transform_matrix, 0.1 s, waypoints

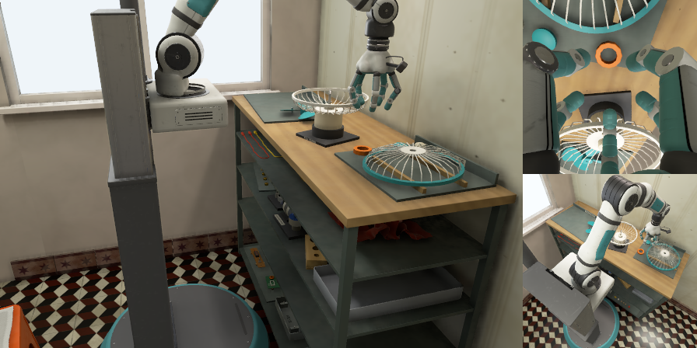R 582 -124 1067, -1 1 -100, -75 67 1, 67, tips 0 -45 147, 38 -12 147, 23 32 147, -23 32 147, -38 -12 147. Base. Camera -50 -1188 1359, 25 88 -40, 96 -27 0
matrix: -0.667 -0.745 -0.008 0.582 -0.745 0.667 0.006 -0.124 0.001 0.010 -1.000 1.067; gripper: 0.067; thumb: 0.000 -0.045 0.147; index: 0.038 -0.012 0.147; middle: 0.023 0.032 0.147; ring: -0.023 0.032 0.147; little: -0.038 -0.012 0.147
base: 0.000 0.000 0.000

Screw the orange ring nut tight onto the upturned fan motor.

matrix: -0.655 -0.756 -0.005 0.583 -0.756 0.655 0.001 -0.125 0.003 0.004 -1.000 1.002; gripper: 0.059; thumb: 0.000 -0.041 0.146; index: 0.036 -0.012 0.147; middle: 0.023 0.032 0.146; ring: -0.022 0.032 0.147; little: -0.037 -0.012 0.146
